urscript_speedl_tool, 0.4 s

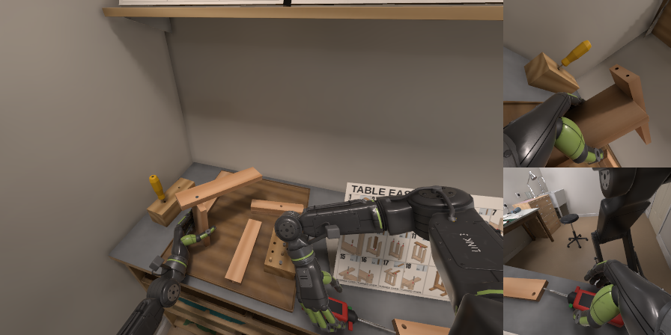R 209 567 185, 69 71 -11, -28 13 -95, 59, tips 15 10 124, 21 84 126, 4 84 126, -13 84 122, -27 86 109. L -158 553 427, 74 -9 67, 67 1 -74, 83, tips 15 -1 124, 21 -108 123, 4 -90 126, -12 -94 122, -28 -102 104. Base. Head -13 38. Camera 636, 0 61 79, 100 0 0

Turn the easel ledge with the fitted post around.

speedl(in_tool([0.012, -0.002, -0.011, 0.00, 0.00, 0.00]), a=5) # right
rq_move(98) # right
set_thumb([0.000, 0.000, 0.000]) # right
set_index([0.000, 0.000, 0.000]) # right
set_middle([0.000, 0.000, 0.000]) # right
set_ring([0.000, 0.000, 0.000]) # right
set_little([0.000, 0.000, 0.000]) # right
speedl(in_tool([0.000, 0.000, 0.000, 0.00, 0.00, 0.00]), a=5) # left
rq_move(75) # left
set_thumb([0.000, 0.000, 0.000]) # left
set_index([0.000, 0.000, 0.000]) # left
set_middle([0.000, 0.000, 0.000]) # left
set_ring([0.000, 0.000, 0.000]) # left
set_little([0.000, 0.000, 0.000]) # left
set_base([0.000, 0.000, 0.000])
set_head([0.00, 0.00])
